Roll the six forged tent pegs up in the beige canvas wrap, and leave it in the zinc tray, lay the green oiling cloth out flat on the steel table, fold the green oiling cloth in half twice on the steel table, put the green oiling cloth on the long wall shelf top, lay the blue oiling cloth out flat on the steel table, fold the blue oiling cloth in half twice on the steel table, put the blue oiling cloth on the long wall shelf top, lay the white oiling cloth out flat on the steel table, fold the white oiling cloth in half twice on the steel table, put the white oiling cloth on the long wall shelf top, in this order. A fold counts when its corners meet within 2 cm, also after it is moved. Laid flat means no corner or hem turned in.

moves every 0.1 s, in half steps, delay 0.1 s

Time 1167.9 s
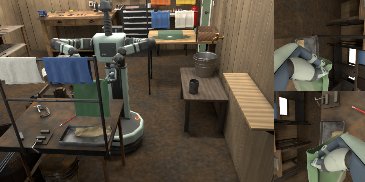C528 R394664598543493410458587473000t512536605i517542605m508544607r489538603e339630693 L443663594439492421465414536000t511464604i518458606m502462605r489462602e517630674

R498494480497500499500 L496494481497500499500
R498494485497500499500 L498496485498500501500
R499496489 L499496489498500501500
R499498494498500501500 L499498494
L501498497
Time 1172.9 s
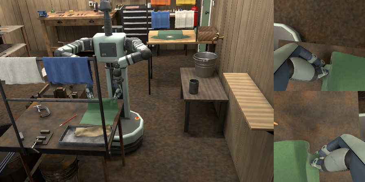C528 R400728648530561426465579551000t511536605i517542605m508544607r489538603e345648686 L448727643455560434455421458000t512464604i518457606m502463605r489462602e509648668

R506532543514502501500 L503532542514498497500
R504530544514502501500 L505530541513498495500
R504530544514502501500 L504530544513498495500
R504528544514502501500 L504530544514498497500
R504526544514502501500 L504528544514498497500
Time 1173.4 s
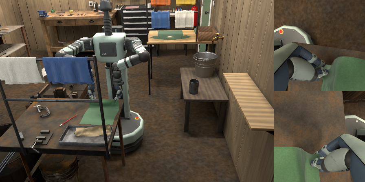C528 R401737659528570435466571561000t511536605i517542605m508544607r489538603e347652685 L449736654459570442453429448000t512464604i518457606m502463605r489462602e506652667

R505522545513502502500 L505524545512498498500
R503520546513502502500 L505520545511500496500
R504514544510500501500e503522501 L504514544508500498500
R504510539e501520502 L504510539
R502506529503500501500e503510501 L502506529502500499500e491496496
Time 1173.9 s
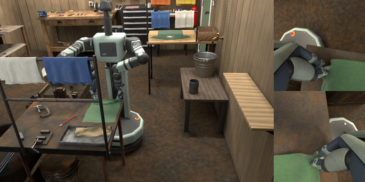C528 R402743672527578443466563570000t511536604i517542605m508545607r489538603e349658685 L450743667462577449451437440000t512464605i518457606m503463605r489462602e504657667

R503502517 L503502517502500499500e489488497
R500500509 L500500509
R500500504
hold
hold
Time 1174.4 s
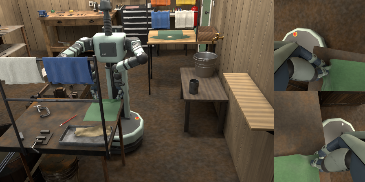C528 R403744675526578444465562570000t511536604i517542605m508545607r489538603e349658684 L451744670462578450451437439000t512464605i518457606m503463605r489462602e503656667

hold
hold
hold
L502500499
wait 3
L499498503
hold
R500498500t505525487i499484492m496488493r500501500 L499496498t504475487i498517492m502506497r500499500
R501496497t503514494i500493497m496493496r500505500 L498496497t502486494i499508496m501499499r500495500
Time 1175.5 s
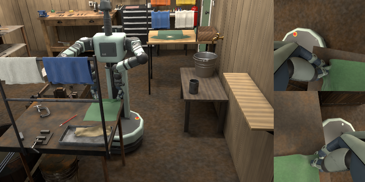C528 R403744674526578444465562570000t511536604i517541605m507545607r489538603e350658684 L451744670462578450451437439000t512464605i518457606m502463605r489462602e503655667

R502496495t502502499i500500499m497498497r500507500 L498496497t501497499i500502499m501496500
R502496496t502494500i500507500m499504498r500510500 L498496497t501505500i500495500m500491501r500493500
R503496498t502497500i500503500m499500498r500504500 L496496498t501503500i499500499m501495500r500497500
R503496498t502494500i500505499m499503498r500504500 L497496499t501505500i499497499m501493500r500495500
R502496499t501497500i500502500m500502500 L498496501t500502500i500499500m501497500r500497500
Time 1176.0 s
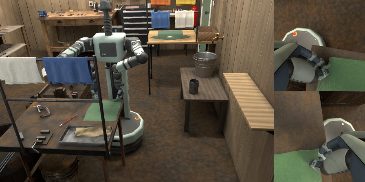C528 R403743673526578444465562570003t513532604i518547605m503547605r489547602e350657684 L450743669462578450451437439001t513468604i517454605m504454605r489454602e503655667

R502494499t500495500i500505500m500505500r500505500 L498496501t500505500i500495500m500495500r500495500
Rt500497500i500503500r500503500 L497496502t500503500i500497500m500498500
R503496501t500495500i500505500m500505500r500506500e505492497 L497496502t500506500i500494500m499495500r500494500
R503496505t500497500i500503500m500503500r500503500e507488496 L498494504t500502500i500497500m500498500r500498500
R503494510t500495500i500505500m500505500r500505500 L499494510t500505500i500495500m500495500r500495500
